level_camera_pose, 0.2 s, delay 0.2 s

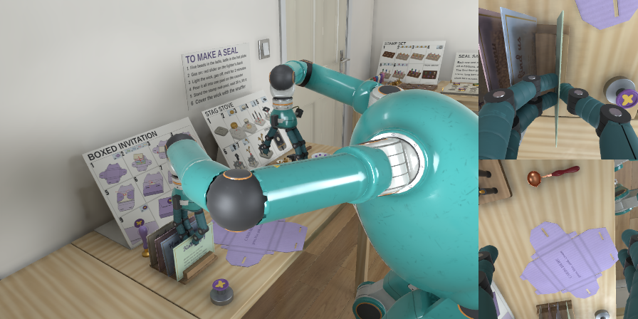R 107 417 1055, -1 100 -1, 69 0 -73, 126, tips 0 -75 146, 12 74 147, -12 74 147. L -150 511 772, 0 100 0, 79 0 -61, 0, tips 0 7 146, 12 -8 146, -12 -7 147. Base. Camera 607, -3 37 93, 100 7 0
R527604514499600499569500427126t500500500i500500500m500500500 L463628443500600500579500439000t500500500i500500500m500500500 B500500500

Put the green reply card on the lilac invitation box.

L463619443501600500580499440000t500493497i500504498m500507497
